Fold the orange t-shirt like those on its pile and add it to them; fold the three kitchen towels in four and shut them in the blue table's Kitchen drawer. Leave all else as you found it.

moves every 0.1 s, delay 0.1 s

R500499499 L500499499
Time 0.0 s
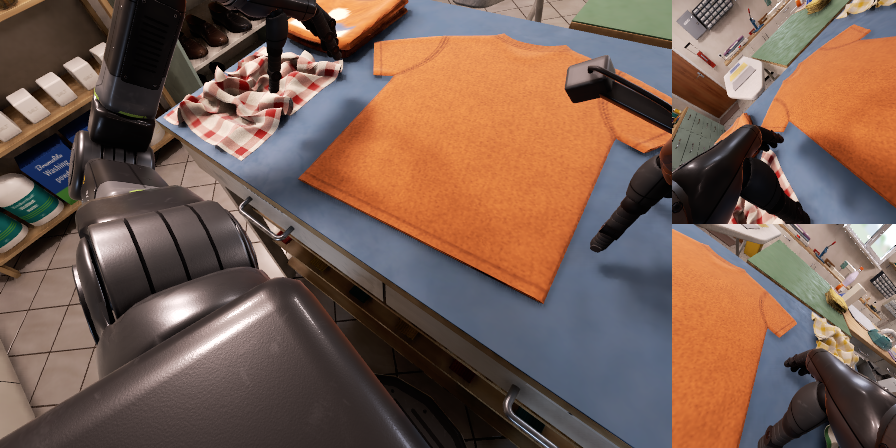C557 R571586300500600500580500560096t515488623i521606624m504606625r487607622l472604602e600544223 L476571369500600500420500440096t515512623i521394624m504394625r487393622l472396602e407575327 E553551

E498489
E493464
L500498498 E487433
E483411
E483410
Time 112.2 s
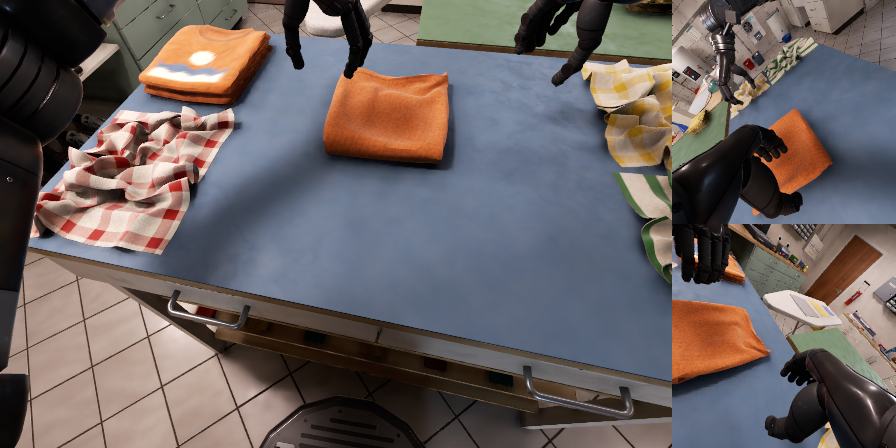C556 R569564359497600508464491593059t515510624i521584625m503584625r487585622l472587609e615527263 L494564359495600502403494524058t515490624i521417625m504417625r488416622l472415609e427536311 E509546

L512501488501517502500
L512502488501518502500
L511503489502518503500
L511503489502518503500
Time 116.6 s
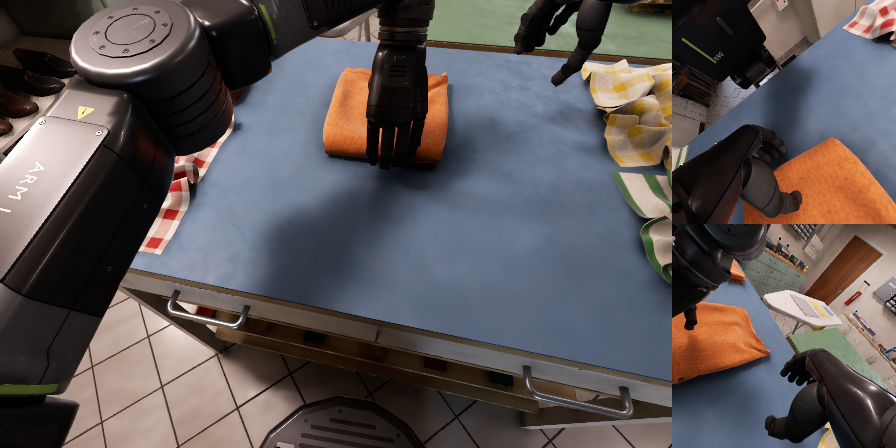C556 R569564359497600508464491593059t515510624i521584625m503584625r487585622l472587609e615527263 L513587345503598520514480597056t515489624i521417625m504417625r488416622l472416609e460540311 E509546

L498504499
L498504499499500500500
L498505499
L498504498
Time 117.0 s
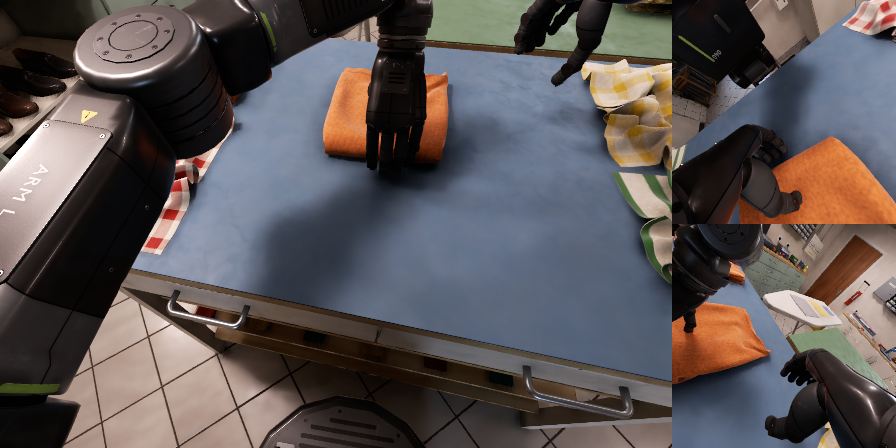C556 R569564359497600508464491593059t515510624i521584625m503584625r487585622l472587609e615528263 L513589345503598519514480597056t515489624i521417625m504417625r488416622l472416609e460541312 E509546

L498504499
L498502499
hold
hold
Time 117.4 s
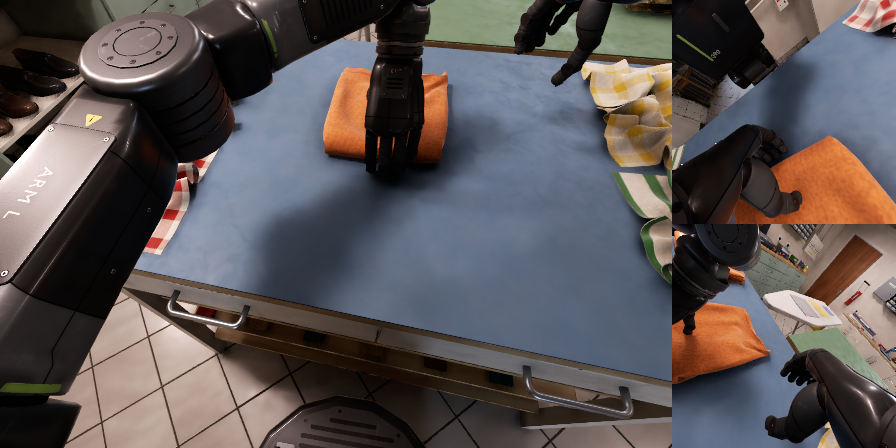C556 R569564359497600508464491593059t515510624i521584625m503584625r487585622l472587609e615528263 L513590345503598519514481597056t515489624i521418625m504418625r488416622l472416609e460542312 E509546

hold
L499500500t500498500i500501500r500505500l500504500
L499500501501500500500t501493500i500504500m500502500r500507500l500505500
L499500501502500500500t501488499i500506500m500503500
L499500502i500506500m500504500l500503500
L499499502502500500500t500489499i500507500m500505500r499503500l500504500
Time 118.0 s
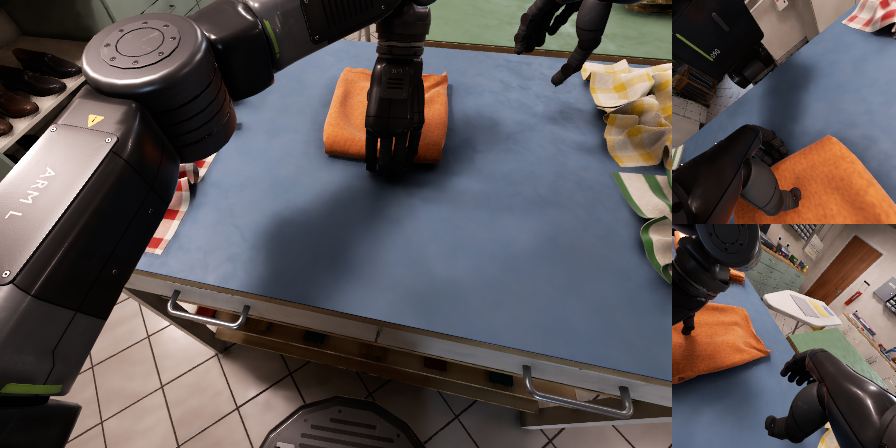C556 R569564359497600508464491593059t515510624i521584625m503584625r487585622l472587609e615528263 L513590346503598520514480597045t516481624i521422625m504420625r488423622l472420609e460542312 E509546

L499499502t500494500m500505500r499505500l500505500
L499499501502500499500t500492499i500507500m500506500r500506500l500505500
L499499500502500499500t500493498i500506499m500506499r500506500l500505500
L499498500i500506499m500505499r500505500l500505500
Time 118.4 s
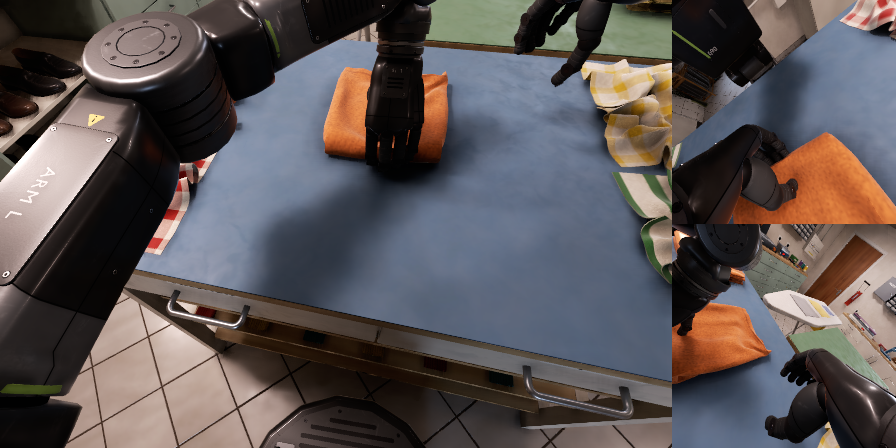C556 R569564359497600508464491593059t515510624i521584625m503584625r487585622l472587609e615528263 L513591347503597522514478597029t516472623i521429625m504426625r487428622l472426609e460542312 E509546

L500498501502500500500t500496500m500504500r500504500l500505500
L500499501t500499500r500503500
L499499501t500498500i500502500m500502500r500503500l500503500
L498499501501500500500t500496499i500504500m500503500r500503500l501503500
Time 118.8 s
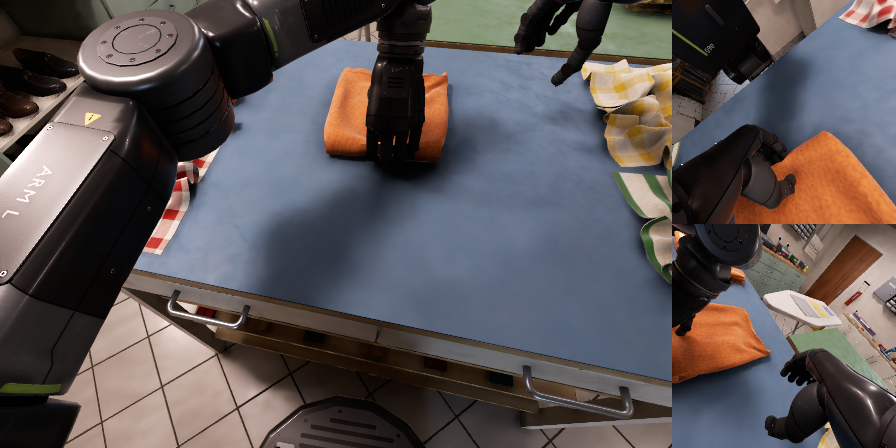C556 R569564359497600508464491593059t515510624i521584625m503584625r487585622l472587609e615528263 L514590347503597524514476596020t516467622i521434624m504431625r487433622l472432609e460541312 E509546

L499499501502500499500t500495500
L499499501503500499500t500495499i500504499m500503499r500502500
L499499501t500495499i500504499m500504499r500503500l500502500
L499499501502500500500t500495499l500503500
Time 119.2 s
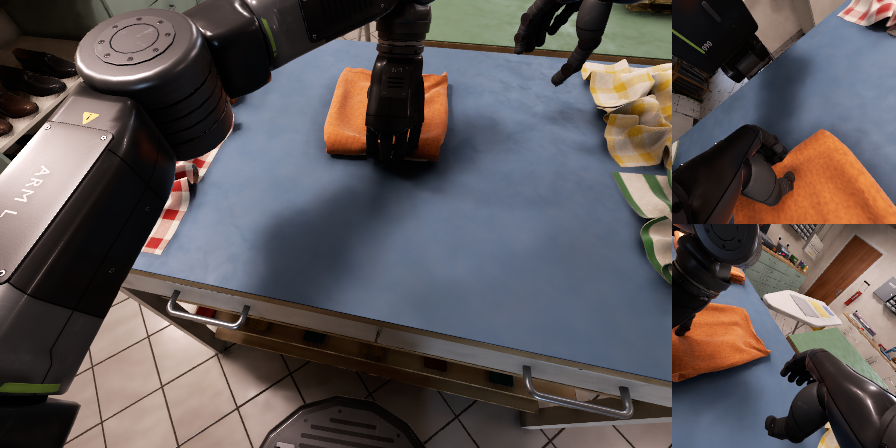C556 R569564359497600508464491593059t515510624i521584625m503584625r487585622l472587609e615528263 L513590348504596527513473595011t516462622i521438624m504434624r487436622l473434609e459541312 E509546

L500499500503500500500
L500498500503500499500i500502500m500502500r500502500l500502500
L499498501503500499500t500497499i500503500r500503500l500502500
Lm500502500
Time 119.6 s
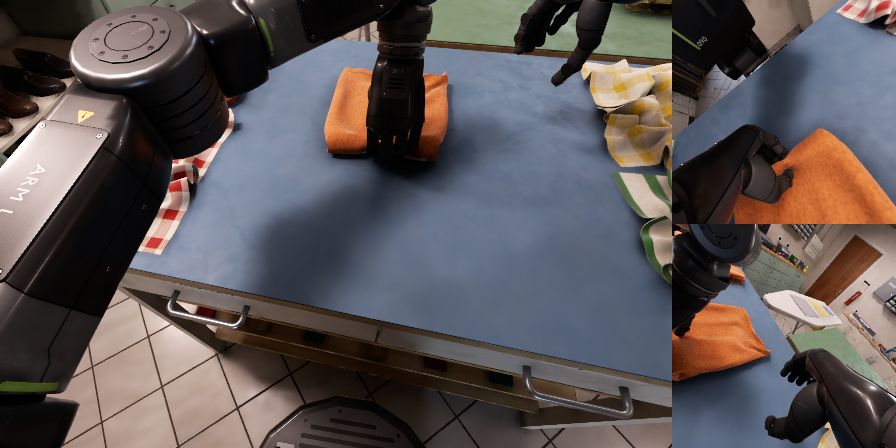C556 R569564359497600508464491593059t515510624i521584625m503584625r487585622l472587609e615528263 L514590349504595530513470595006t516460621i521440624m504437624r487439622l473437609e458541312 E509546

L499499501503500500500t500496499i500503499m500502500l500502500e500496499
L499499501503500500500i500503499m500502500r500502499
L499498501503500500500
L499499500502500499500i499504500l500501500
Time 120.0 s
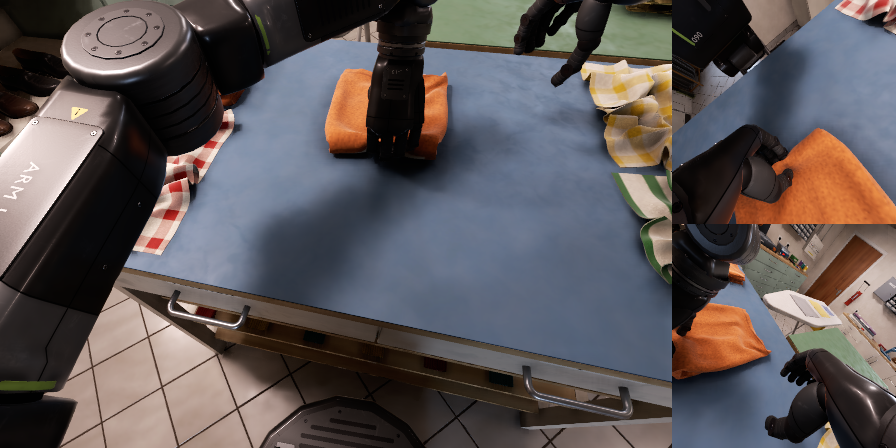C556 R569564359497600508464491593059t515510624i521584625m503584625r487585622l472587609e615528263 L514590350504594533513467593003t516459621i521441624m504440624r487441622l473439609e458540312 E509546

L499499500503500499500t501496499m500501500r500501500l500501500
Lm500502500r500502500l500502500
L499498499502500500500t501495499i500504499
Li500505499m500502500r500502500l500502500
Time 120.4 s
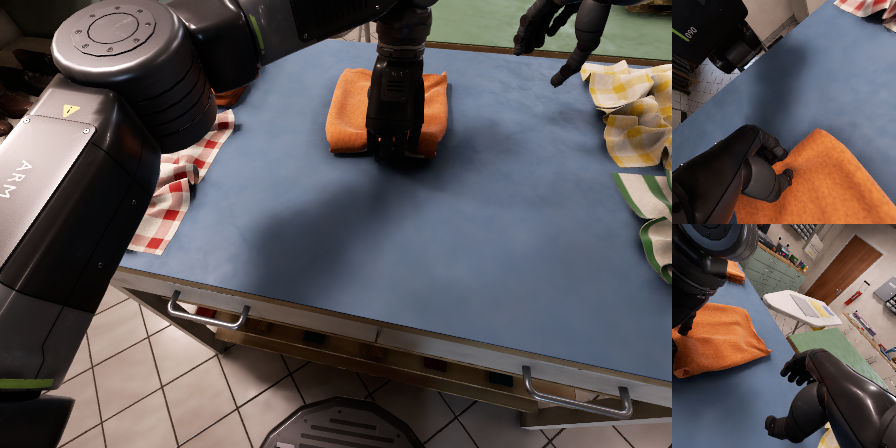C556 R569564359497600508464491593059t515510624i521584625m503584625r487585622l472587609e615528263 L514590351505593536513464592002t516459622i520442625m504441624r487443622l473441609e456539312 E509546

L499499499t501494498m500502500r500502500
Lt501493498r500502500l500502500
L498500499501500499500i500506498m500503500r500502500
hold
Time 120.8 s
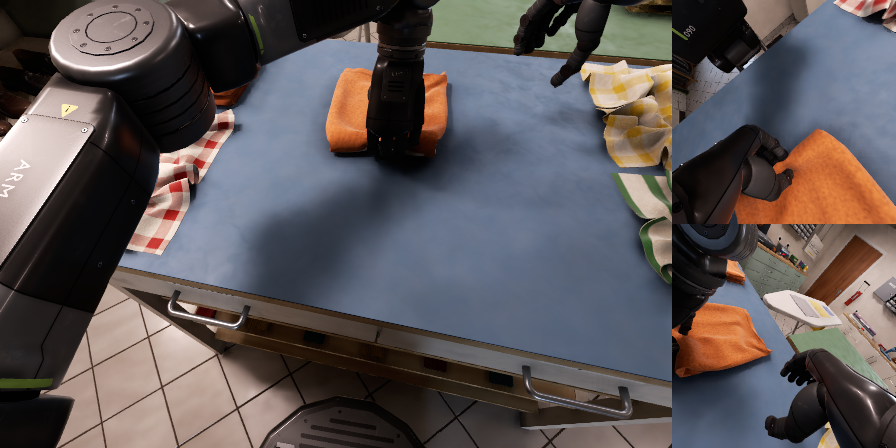C556 R569564359497600508464491593059t515510624i521584625m503584625r487585622l472587609e615528263 L514590351505593537513463592001t516459622i521442625m504442625r487445622l472443609e456539312 E509546

Lt501492497m500503499r500502500l500501500
Li500507498l500501500
hold
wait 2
L499494500501500500500r500501500
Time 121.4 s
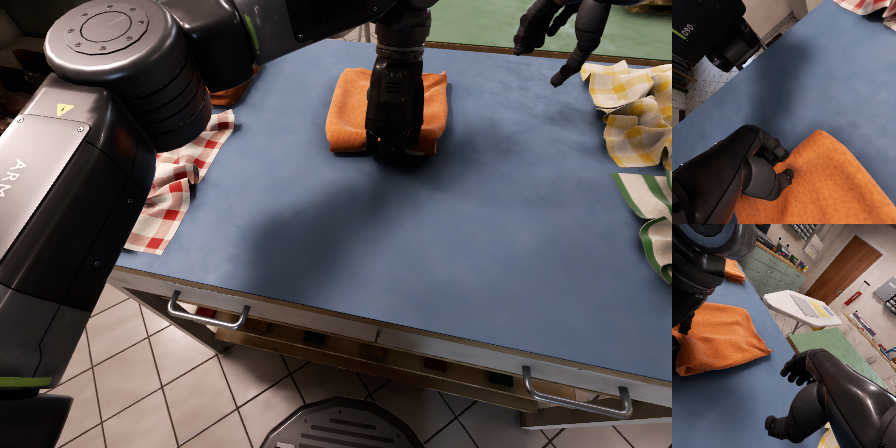C556 R569564359497600508464491593059t515510624i521584625m503584625r487585622l472587609e615528263 L514590351505593537513462592001t516459622i521443625m504443625r487446622l472445609e455539312 E509546

L499488500503500500500l500501500
L500484500504500500500
L499485500504500499500
L499485501504500499500
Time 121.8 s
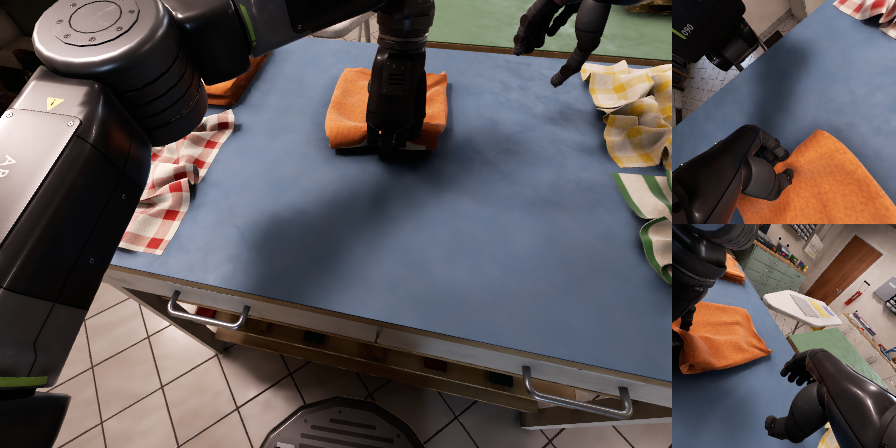C556 R569564359497600508464491593059t515510624i521584625m503584625r487585622l472587609e615528263 L514586351506591541513459590001t516459622i521443625m504443625r487447622l472445609e455537312 E509546

L499485502504500499500
L500485502504500500500
L499485501504500500500
L499484501503500499500
